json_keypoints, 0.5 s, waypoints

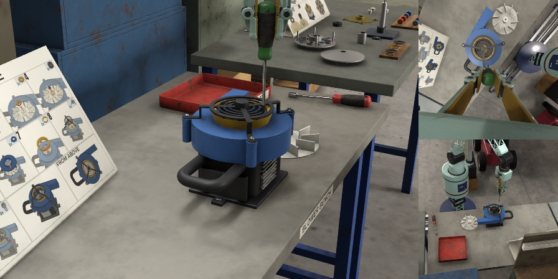R 689 35 352, 0 0 -100, -100 4 0, 30. Base. Camera 817 1106 603, -3 -92 -40, -100 3 0
{"arm": {"points": [689.6, 35.1, 471.9, 714.2, 34.1, 351.8, 664.1, 35.9, 352.0]}, "base": [0.0, 0.0, 0.000]}

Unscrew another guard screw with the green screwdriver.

{"arm": {"points": [702.7, 55.4, 472.4, 709.3, 48.4, 352.4, 695.8, 63.4, 352.4]}, "base": [-0.1, 0.1, 0.000]}
